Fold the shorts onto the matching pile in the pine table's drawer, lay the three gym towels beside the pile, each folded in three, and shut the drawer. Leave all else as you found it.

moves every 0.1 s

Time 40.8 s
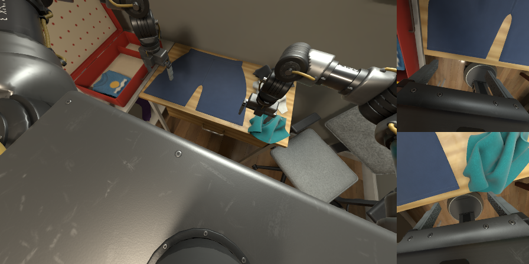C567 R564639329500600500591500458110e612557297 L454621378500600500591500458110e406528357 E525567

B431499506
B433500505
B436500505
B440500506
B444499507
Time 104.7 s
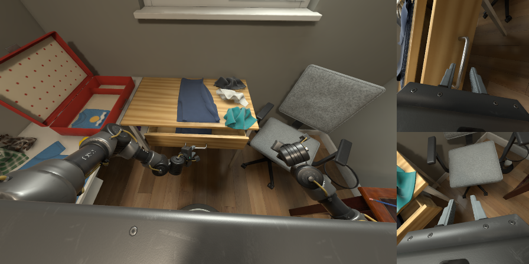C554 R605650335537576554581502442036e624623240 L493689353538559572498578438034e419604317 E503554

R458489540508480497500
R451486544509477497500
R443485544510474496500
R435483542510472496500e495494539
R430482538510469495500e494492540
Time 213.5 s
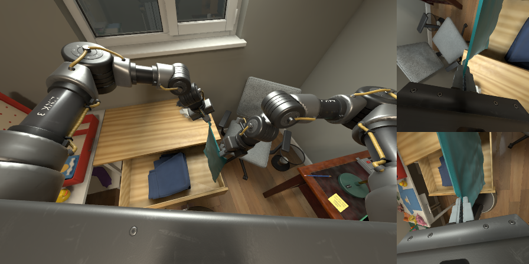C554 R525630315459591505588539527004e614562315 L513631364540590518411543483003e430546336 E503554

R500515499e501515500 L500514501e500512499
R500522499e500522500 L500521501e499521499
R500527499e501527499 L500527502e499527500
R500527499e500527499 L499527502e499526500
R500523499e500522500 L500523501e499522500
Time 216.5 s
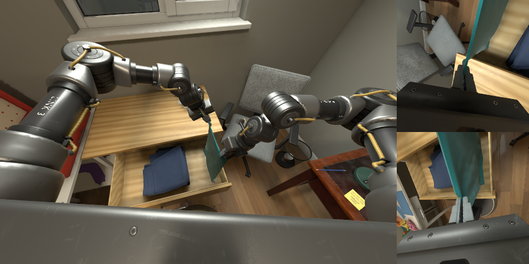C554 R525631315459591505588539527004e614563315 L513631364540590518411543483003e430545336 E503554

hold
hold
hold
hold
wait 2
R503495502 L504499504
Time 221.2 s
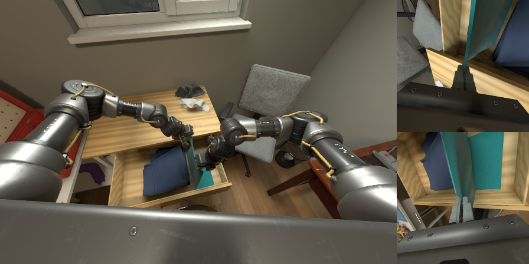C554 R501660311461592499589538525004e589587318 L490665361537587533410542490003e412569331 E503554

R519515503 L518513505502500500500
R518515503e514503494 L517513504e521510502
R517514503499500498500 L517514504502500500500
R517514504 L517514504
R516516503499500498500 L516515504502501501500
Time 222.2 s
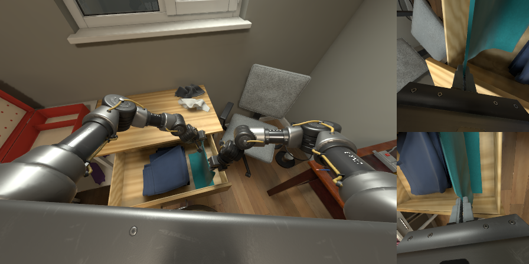C554 R517676315466594498591533525004e600592312 L506679365536586537409542492003e432582330 E503554

R514518503499501498500 L514517503503500500500
R514519503500501498500 L513518503
R513518502500500498500 L513517503502500501500
R511515502 L510514502
R507511501500500499500 L507510502502500500500
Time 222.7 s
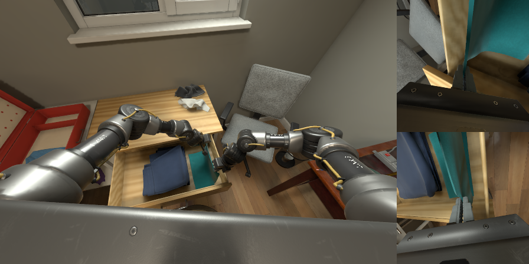C554 R525686317469595497592531524004e602595309 L513689366535585540409541494003e441590326 E503554

R504506500 L503506501
hold
hold
hold
hold
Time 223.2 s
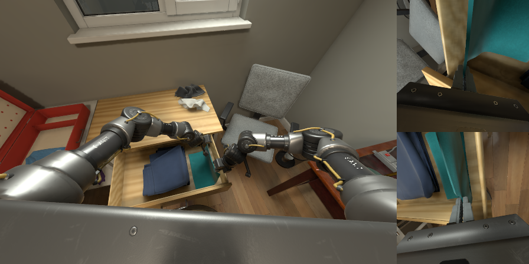C554 R526687317470595498592530524004e603596308 L514691367536584541409541494003e442591326 E503554

hold
R499500499
R496502498499500499500 L496502499500500501500
R493504498e489500505 L492504498
R488507497499500498500 L488507497501500502500
R485510496499500498500 L485509497502499503500
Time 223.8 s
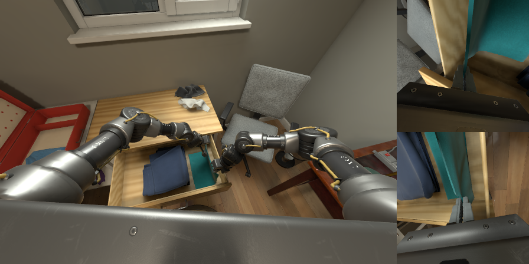C554 R523689317471596497593529524004e599596310 L511692366534585541409540494003e440592325 E503554

R483512495498500498500 L484511496
R484511496499500497500 L484511497501499502500e495503499
R484512496499500497500 L485511497501499503500
R484513495499500497500 L486511497
R485513495499500497500 L486512497501500503500
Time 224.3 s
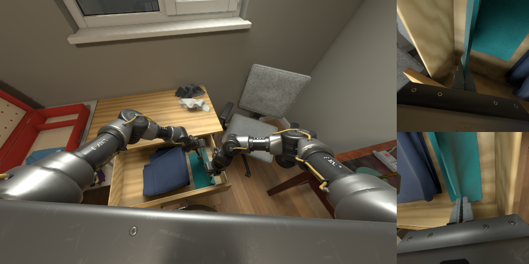C554 R515696314475597495594525523004e587601311 L503698364530585543407536493003e438594324 E503554

R485512496500500497500 L487511497e493509495
R485513496500500497500 L488511497501499502500e491512493
R485514496500500497500 L487512497501499502500e492512493
R485514496 L487512498501499503500
R485513496500500498500 L487511498500499503500
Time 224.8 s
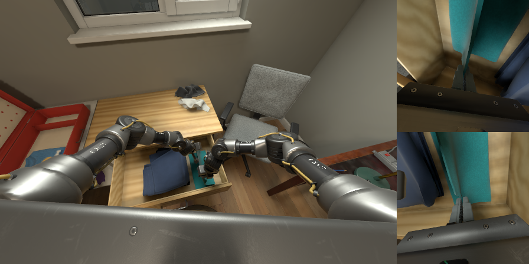C554 R507703313480598495595521523004e575606310 L497704363526586544406532492003e435599322 E503554

R486514495500500498500 L488512497500499503500
R486514496501500497500 L488512497
R486514496 L488512497501499502500
R486513496500500498500 L488511498501499502500
R489511497500500498500 L491509498500499502500
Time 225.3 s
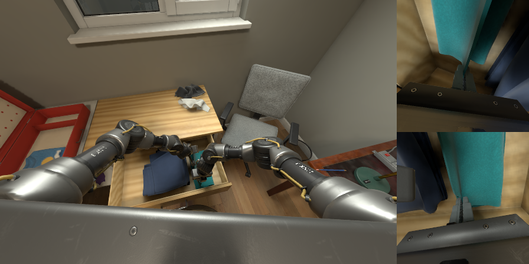C554 R500709311483599495596517523004e564610307 L491710361522587545405529491003e433602319 E503554

R492508498 L494507499500499502500
R496505498 L497504499
hold
hold
hold
R499501499500500499500 L499500501
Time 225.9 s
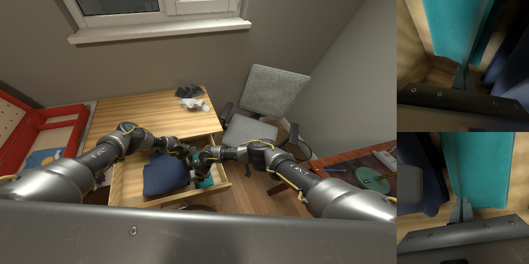C554 R497712310485599496596516523004e560611306 L489712360520587545404527490003e433604318 E503554

R498502498 L498501500
R496503497500500498500 L496503499
R496503497500500498500 L495503499e495504497
R495503496501500498500 L495503500e494506496
R495504496501500498500 L495503500e494506496
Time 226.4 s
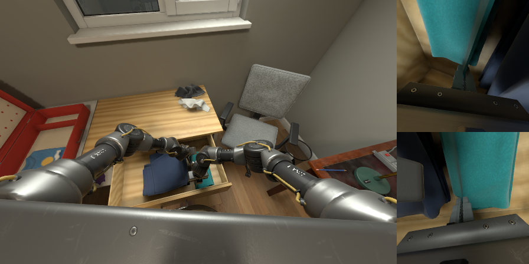C554 R496713309487599497596513523004e556612305 L487713360520587545404527490003e432605317 E503554

R496504497500500498500 L495503499
R497503497499500498518 L496502500500500500519
hold
hold
hold
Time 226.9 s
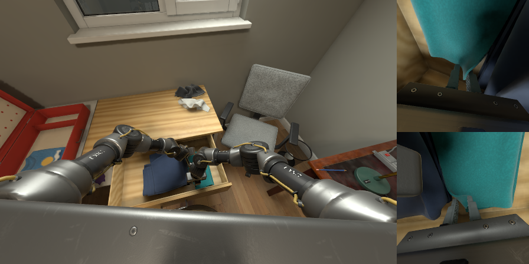C554 R494715308490599497597510523022e553613304 L486714360520587545404528490022e430606317 E503554

hold
hold
hold
hold
R502496501499500500497 L499499499
R504493502496500500490e502493506 L497496499
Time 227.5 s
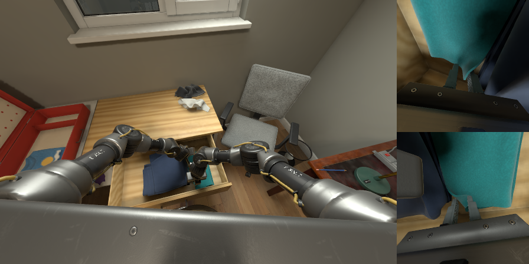C554 R495714308490599495597511523020e553612304 L485714360520587545404527490022e430606317 E503554

R507491504493500500492e502490508 L495493499
R510492506491500500495 L495490499
R513497507490500500496 L495487498
R514502508489500499486 L497484498
R512505507489500499500 L498483497
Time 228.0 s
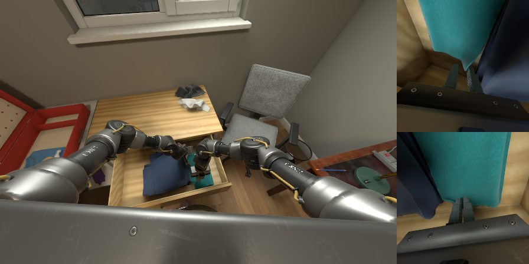C554 R500712312491597479597514521003e553609307 L483708359520587545404527490022e425602319 E503554

R509505505491500500500 L499483496
R506505502494500500500 L498482496
R504504500 L497483496
R502504499 L497483496
R502505498 L497484496
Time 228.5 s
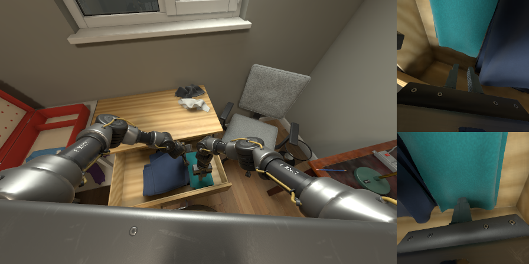C554 R503715313491595472597515520000e548609306 L482699357520587545404527490022e419596322 E503554

R501505497 L497484496
R501504495 L497484496
R501503495 L497487496
R501503495 L498491496
hold
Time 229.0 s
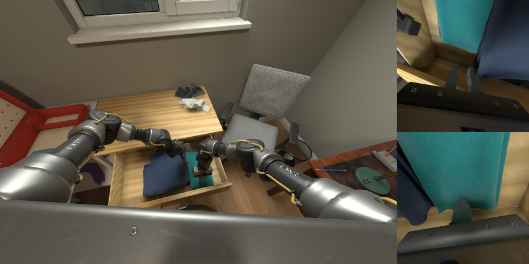C554 R503717310491595472597515520000e548611305 L481693355520587545404527490022e414592323 E503554

L499498500
hold
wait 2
L506504498
L512509497
L517516495
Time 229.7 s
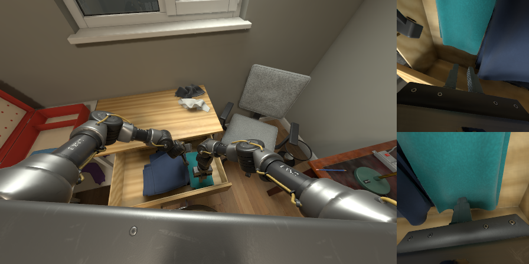C554 R503717310491596472597515520000e549611305 L483694354520587545404527490022e416593323 E503554

L520520495
L520523494499500500500
L517524495e524515494
L512525496
L509525497
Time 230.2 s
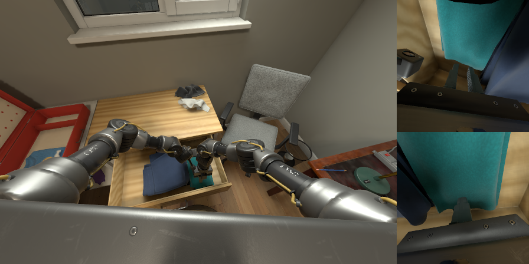C554 R503717310491595472597515520000e549611305 L491706352520588544404527490022e428602319 E503554

R499502500 L504526499
R498505500 L501526500
R498508499 L500522499
R498508499 L500516499
R498505499 L500508500
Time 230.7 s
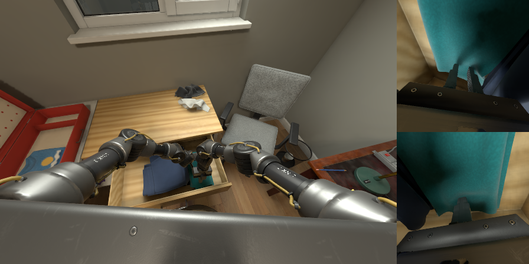C554 R503719310491595472597515520000e545612303 L493717352520587544404527490022e434609314 E503554

L500504500499500500500
R503502500 L503503501
R506502501 L506503502
R509503502 L508502502
R510503502 L509502502
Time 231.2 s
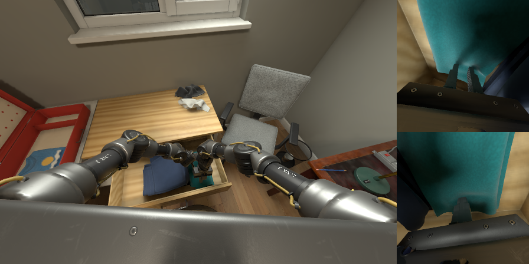C554 R504719311491596472597515520000e547612304 L494718352520588543404527490022e437610314 E503554

R510502502 L510502502
R510502501 L509502502
R508502501
L503502500
hold
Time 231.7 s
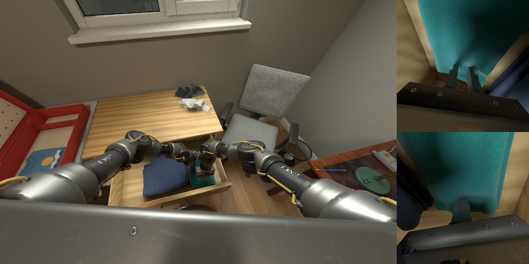C554 R507719312490595472597516520000e550612304 L497718353520588543404527490022e440610314 E503554

hold
R501497501501497501510 L500500501
R501491503503493502508 L497497502
R500484505504488504500 L495493504
R498479505505485506511 L492490505
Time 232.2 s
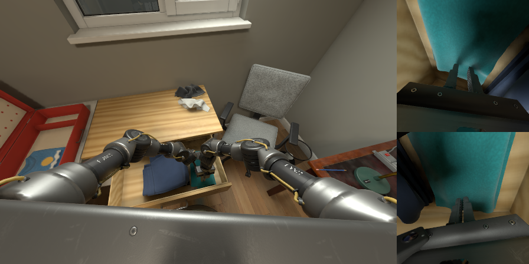C554 R507716312490596474594518529006e554610307 L496716354520588543404527490022e438609314 E503554

R497482504505483506500e516486513 L492490504
R497488503506483506507e510488511 L492492504
R497494501505482505500 L493496503
R497497500505482504503 L492499503499500501500
R496499500506482503500 L493500502499499501500
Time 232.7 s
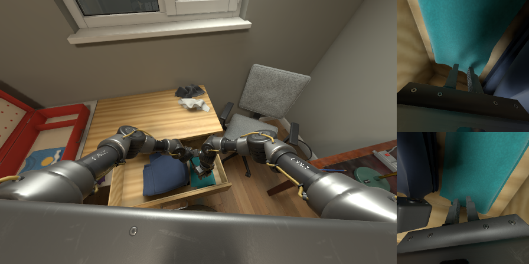C554 R505710314488597480578522558016e559604311 L492713355520588543404527489022e433606316 E503554

R495499500506482503503 L493499502499499501500
R494499500505482503500 L492499501
R494499500505482503503 L492499502500500501500
R494500500506482503500 L492500502499499502500
R494500500506482503503 L493500501499499502503
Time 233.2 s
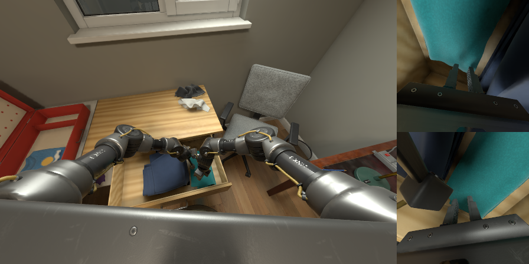C554 R503710314488598486554518582022e558603313 L488713356517589542404525488022e432606317 E503554

R493500499505483503500 L494499501
R492499499505483503503 L493500501499500501500
R492499499505482503500e493493504 L493500501
R492499499506482503503 L494500501499499501500
R492500500506482503500 L495500500e501497502
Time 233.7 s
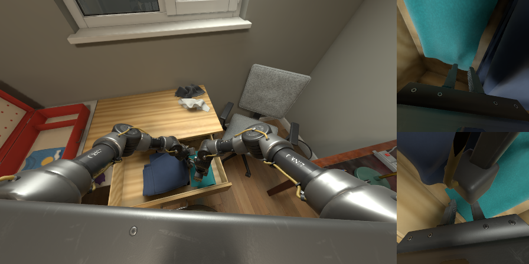C554 R499709314486599492524511596031e554600314 L485713357516590541404523487025e430605318 E503554

R491500499505482504500 L496500500499499501500
R492500499505482503500e497500499 L496500499499500501500
R491502498505483503500e498505497 L497501499499500501500
R490509497504484502500e494511492 L497504500500500501500
R489516497503485501503e489516488 L498508500
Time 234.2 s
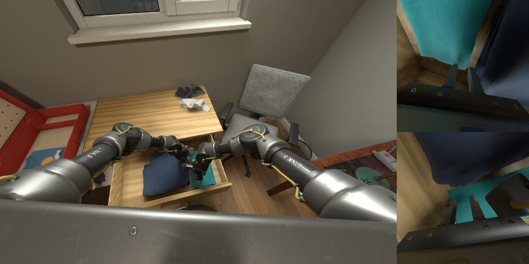C554 R494711313483598495492503600031e552601313 L483714357514591540403521486025e430604318 E503554

R491521497503487501500e488519485 L498512499
R494523497502489501500e489519483 L499514499
R498520499501493500500e492516485 L500513499
R500514499e495512489 L500510500
R500507500501500500497 L500506500
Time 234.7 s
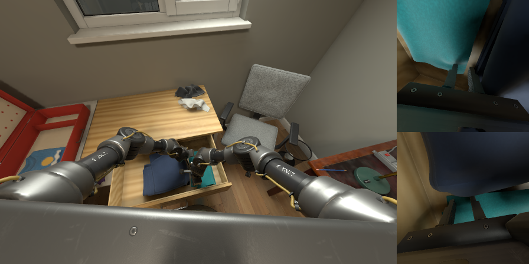C554 R491721312483598495476501597034e547609306 L482719357514591540403521486025e433608316 E503554

R500503500500500500509 L500505500
hold
hold
hold
R501503500
hold
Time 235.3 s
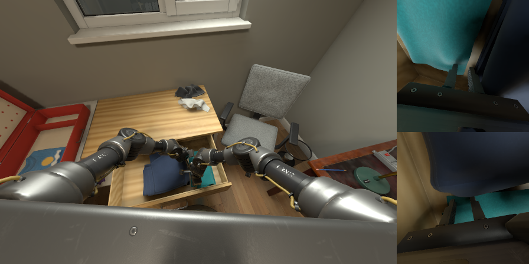C554 R491721312483598496476500597033e547610306 L482720357513591540403521486025e433608316 E503554

hold
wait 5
R500503501500501500494 L500499501
R500503502500501500490 L500494500500500500515
R500503503500500500490 L502494501
R500503503500500500490 L504496500
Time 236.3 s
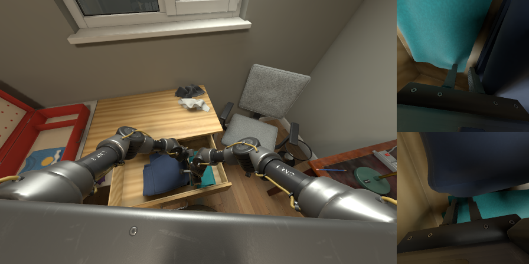C554 R491721312483598496476500597023e547610305 L483718357514591540403521486033e432607316 E503554

R500503502500500500490 L504500500499499502500
R500503503500500500490 L503501499499498504500
R500503502500501500495 L502503499
R500503503500501500495 L501506500
R500503503 L500507500
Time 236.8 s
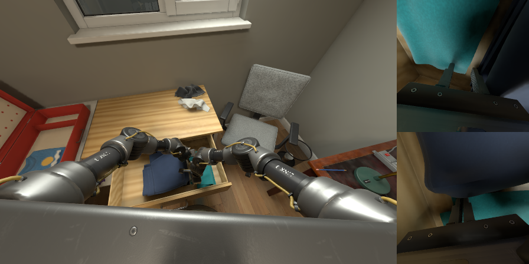C554 R490721313483598496476500597005e546610305 L484718357510591539403517484040e436608315 E503554

R500503503 L500505500
L500505501
hold
R501503502500500500490
hold
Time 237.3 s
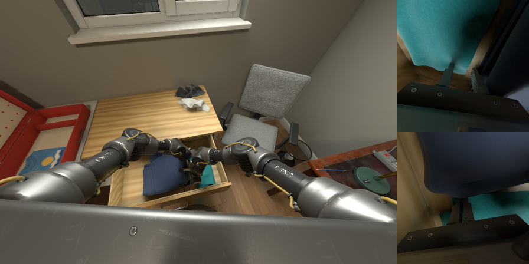C554 R490721314483599495476500597004e545610305 L484720357509591539403517484040e437609315 E503554

hold
R501503502 L501503500500500500493
L502503500
L504503501499500500490
L504501501
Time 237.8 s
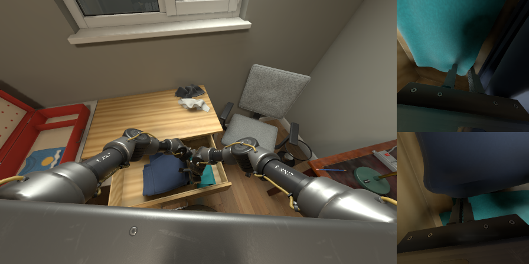C554 R490721314483598495476500597004e545609305 L485720357509592539403517484026e438609315 E503554

L503501501500500500490
L502500501500500500490
L499499500500500500492
L499498500
L498499500
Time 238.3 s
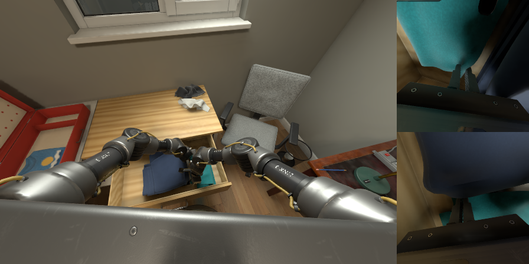C554 R490721314483598495476501597004e545609305 L486718357510591539403518484012e438608315 E503554

hold
hold
L500500501500500501490
L499500501
L499500500500500500495
